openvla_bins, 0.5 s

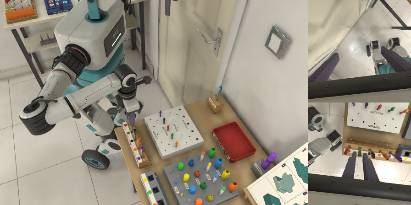R -97 71 1062, 0 62 78, 38 72 -58, 19. L 87 -488 1285, 0 62 78, -32 74 -59, 128. Base. Camera 988, 0 -62 -78

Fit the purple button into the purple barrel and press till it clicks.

140 114 126 128 128 128 47 128 128 128 128 128 128 255 128 128 128
